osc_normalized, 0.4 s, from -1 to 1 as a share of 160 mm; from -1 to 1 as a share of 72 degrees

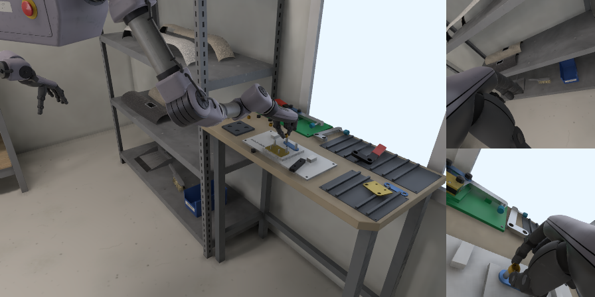R 435 -578 51, 14 -15 -98, 68 -70 20, 2, tips 15 34 124, 21 58 125, 5 45 63, -12 43 55, -28 40 51. L 180 300 116, 0 0 -100, -100 0 0, 96, tips 15 12 123, 26 -105 124, 5 -106 125, -16 -106 122, -40 -102 103. Base. Camera -698 -819 628, 80 35 -49, 40 -92 0

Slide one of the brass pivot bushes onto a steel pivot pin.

[0.014, -0.016, -0.015, 0.063, 0.065, 0.001, 1.00, 0.000, 0.000, 0.000, 0.000, 0.000, 0.000, 0.000, 0.000, 0.000, 0.000, 0.000, 0.000, 0.000, 0.000, 0.000, 0.000, 0.000, 0.000, 0.000, 0.000, 0.000, -1.00, 0.000, 0.000, 0.000, 0.000, 0.000, 0.000, 0.000, 0.000, 0.000, 0.000, 0.000, 0.000, 0.000, 0.000, 0.000, 0.000, 0.000, 0.000]
